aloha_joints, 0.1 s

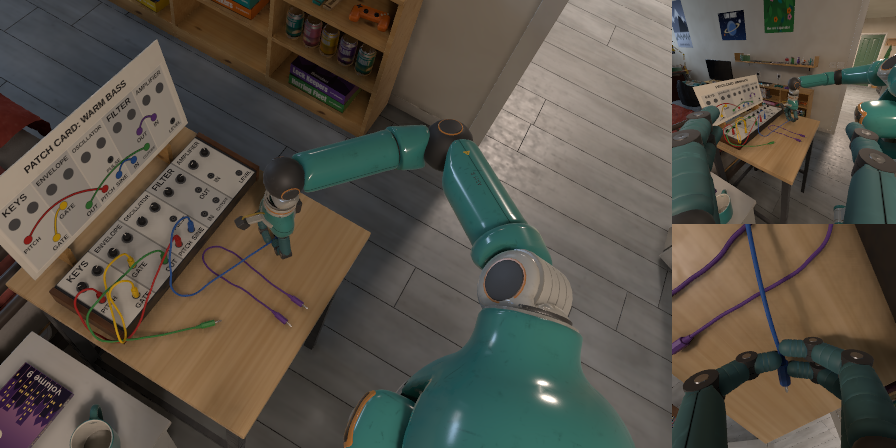R joints 47 71 -44 105 75 -85 84, 434 -342 36, 2 1 -100, 72 -69 1, 1, tips 0 -11 129, 12 4 131, -12 10 130. L joints 16 37 34 132 -62 78 -120, 327 207 350, 28 -96 -7, -96 -28 -2, 126, tips 0 75 145, 12 -74 147, -12 -74 147. Torso joints 475. Base. Camera 286 175 1071, 3 -51 -86, -93 -33 15
[0.284, 0.648, 0.595, 2.306, -1.082, 1.367, -2.100, 1.00, 0.000, 0.075, 0.145, 0.012, -0.074, 0.147, -0.012, -0.074, 0.147, 0.827, 1.237, -0.761, 1.828, 1.310, -1.477, 1.474, 0.00, 0.000, -0.011, 0.129, 0.012, 0.004, 0.131, -0.012, 0.010, 0.130, 0.475, 0.000, 0.000, 0.000]

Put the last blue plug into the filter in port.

[0.284, 0.648, 0.595, 2.308, -1.082, 1.367, -2.099, 1.00, 0.000, 0.075, 0.145, 0.012, -0.074, 0.147, -0.012, -0.074, 0.147, 0.762, 1.322, -0.674, 1.918, 1.286, -1.327, 1.453, 0.00, 0.000, -0.003, 0.124, 0.012, -0.004, 0.126, -0.012, 0.002, 0.127, 0.475, 0.000, 0.000, 0.000]
